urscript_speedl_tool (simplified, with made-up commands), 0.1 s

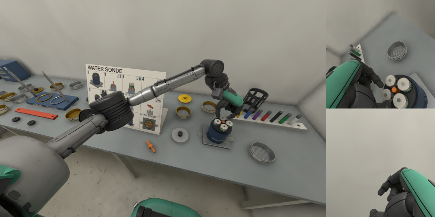R 187 -280 303, 13 82 56, 19 -57 80, 17, tips 15 24 124, 15 70 126, 6 43 74, -10 40 66, -22 39 60. L 246 359 305, 0 100 0, -97 0 23, 16, tips 15 -25 124, 15 -68 125, 7 -45 63, -10 -43 56, -22 -42 51. Base. Head 13 38. Camera 491, -2 71 70, 100 3 0

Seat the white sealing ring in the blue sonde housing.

right: speedl(in_tool([0.000, 0.000, 0.000, 0.00, 0.00, 0.00]), a=5)
right: rq_move(208)
right: set_thumb([0.000, 0.000, 0.000])
right: set_index([0.000, 0.000, 0.000])
right: set_middle([0.000, 0.000, 0.000])
right: set_ring([0.000, 0.000, 0.000])
right: set_little([0.000, 0.000, 0.000])
left: speedl(in_tool([0.000, 0.001, -0.032, 0.00, 0.00, 0.00]), a=5)
left: rq_move(210)
left: set_thumb([0.000, 0.000, 0.000])
left: set_index([0.000, -0.013, 0.000])
left: set_middle([0.000, 0.005, 0.030])
left: set_ring([0.003, 0.010, 0.039])
left: set_little([-0.006, -0.003, 0.017])
set_base([0.000, 0.000, 0.00])
set_head([0.00, 0.00])
